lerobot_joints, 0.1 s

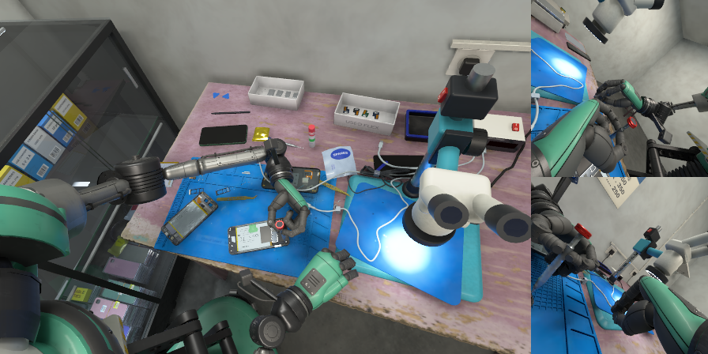R joints 24 21 -61 106 -42 -53 67, 494 46 50, 61 10 -79, 76 24 61, 0, tips 13 40 123, 21 49 125, 4 50 125, -12 51 122, -28 53 109. L joints 39 35 -38 60 128 -96 -20, 409 147 82, -81 -57 -14, -58 81 3, 0, tips 19 -38 106, 19 -54 107, 7 -45 63, -10 -43 56, -22 -41 51. Torso joints 245. Camera 362 -77 694, 13 52 -84, 88 -45 -15
{"right_j1.pos": 24.0, "right_j2.pos": 20.7, "right_j3.pos": -61.5, "right_j4.pos": 106.0, "right_j5.pos": -41.6, "right_j6.pos": -53.4, "right_j7.pos": 66.9, "right_grip.pos": 0, "right_thumb_x.pos": 13.1, "right_thumb_y.pos": 39.7, "right_thumb_z.pos": 123.1, "right_index_x.pos": 21.1, "right_index_y.pos": 48.5, "right_index_z.pos": 125.0, "right_middle_x.pos": 4.2, "right_middle_y.pos": 49.6, "right_middle_z.pos": 125.0, "right_ring_x.pos": -12.3, "right_ring_y.pos": 51.0, "right_ring_z.pos": 121.8, "right_little_x.pos": -27.8, "right_little_y.pos": 52.8, "right_little_z.pos": 109.2, "left_j1.pos": 38.5, "left_j2.pos": 35.1, "left_j3.pos": -38.4, "left_j4.pos": 60.0, "left_j5.pos": 127.8, "left_j6.pos": -95.8, "left_j7.pos": -19.6, "left_grip.pos": 0, "left_thumb_x.pos": 18.7, "left_thumb_y.pos": -37.9, "left_thumb_z.pos": 105.6, "left_index_x.pos": 19.4, "left_index_y.pos": -54.4, "left_index_z.pos": 107.2, "left_middle_x.pos": 6.8, "left_middle_y.pos": -45.3, "left_middle_z.pos": 62.8, "left_ring_x.pos": -10.4, "left_ring_y.pos": -42.9, "left_ring_z.pos": 56.3, "left_little_x.pos": -21.8, "left_little_y.pos": -41.3, "left_little_z.pos": 51.1, "t1.pos": 244.9}

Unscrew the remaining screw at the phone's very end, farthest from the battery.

{"right_j1.pos": 24.1, "right_j2.pos": 20.7, "right_j3.pos": -61.5, "right_j4.pos": 105.9, "right_j5.pos": -41.5, "right_j6.pos": -53.3, "right_j7.pos": 66.9, "right_grip.pos": 0, "right_thumb_x.pos": 14.7, "right_thumb_y.pos": 42.4, "right_thumb_z.pos": 122.7, "right_index_x.pos": 21.1, "right_index_y.pos": 50.5, "right_index_z.pos": 125.0, "right_middle_x.pos": 4.3, "right_middle_y.pos": 49.6, "right_middle_z.pos": 124.6, "right_ring_x.pos": -12.3, "right_ring_y.pos": 50.9, "right_ring_z.pos": 121.8, "right_little_x.pos": -27.7, "right_little_y.pos": 53.4, "right_little_z.pos": 109.2, "left_j1.pos": 38.7, "left_j2.pos": 34.5, "left_j3.pos": -38.7, "left_j4.pos": 59.3, "left_j5.pos": 127.5, "left_j6.pos": -95.7, "left_j7.pos": -19.9, "left_grip.pos": 0, "left_thumb_x.pos": 20.8, "left_thumb_y.pos": -53.0, "left_thumb_z.pos": 97.3, "left_index_x.pos": 22.4, "left_index_y.pos": -39.5, "left_index_z.pos": 96.5, "left_middle_x.pos": 6.8, "left_middle_y.pos": -44.9, "left_middle_z.pos": 63.2, "left_ring_x.pos": -10.6, "left_ring_y.pos": -42.6, "left_ring_z.pos": 56.3, "left_little_x.pos": -21.2, "left_little_y.pos": -41.0, "left_little_z.pos": 51.7, "t1.pos": 244.7}
